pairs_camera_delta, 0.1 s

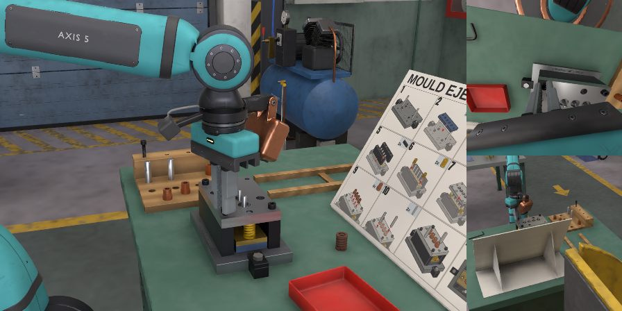R -13 74 768, 1 94 34, -61 -26 75, 11. Camera 431, -1 -94 -34

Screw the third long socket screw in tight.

position x=+1 y=+0 z=+1 rotation rx=+0.2 ry=+32.0 rz=+11.4 grip=-11
